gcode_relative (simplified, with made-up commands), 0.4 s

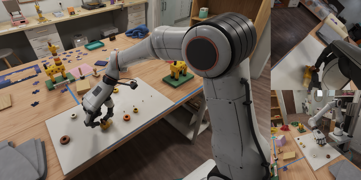R 533 220 34, 1 8 -100, -17 98 8, 7, tips 24 46 154, 26 86 156, 9 63 92, -14 60 82, -31 58 74. Base. Camera 36 286 586, 69 -36 -63, -50 -86 -7

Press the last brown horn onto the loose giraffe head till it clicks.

G91 G1 X-0.4 Y0.2 Z6.3 A0.0 B0.0 C0.0 S10.9
M100 (thumb) 0.0 -1.2 0.8
M100 (middle) 0.0 0.1 7.4
M100 (ring) 0.2 -0.4 4.7
M100 (little) 0.7 -1.3 4.0
